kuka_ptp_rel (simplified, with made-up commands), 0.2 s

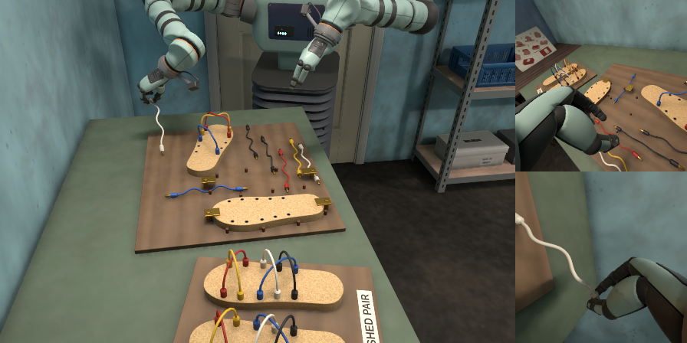R joints 105 59 -98 81 122 -134 136, 570 -355 119, -45 -29 -85, 55 -83 -1, 1, tips 13 31 104, 14 50 105, 6 37 55. L joints 99 51 -62 82 108 -77 77, 633 54 228, -16 -40 -90, -98 15 11, 15, tips 12 -20 105, 13 -58 105, 5 -37 63. Torso joints 172. Base. Camera 1622 146 632, -82 -15 -56, -18 98 0

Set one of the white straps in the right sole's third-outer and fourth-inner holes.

R: PTP_REL {A1 -0.14, A2 4.24, A3 5.50, A4 5.65, A5 -5.44, A6 2.40, A7 -5.46}
R: GRIP(0.0)
R: SET_thumb({thumb_x 0.4, thumb_y 3.5, thumb_z -0.8})
R: SET_index({index_x 0.1, index_y -2.5, index_z -1.7})
R: SET_middle({middle_x 0.1, middle_y 0.1, middle_z -2.2})
L: PTP_REL {A1 -0.03, A2 -0.02, A3 0.00, A4 -0.05, A5 0.00, A6 0.02, A7 -0.05}
L: GRIP(15.3)
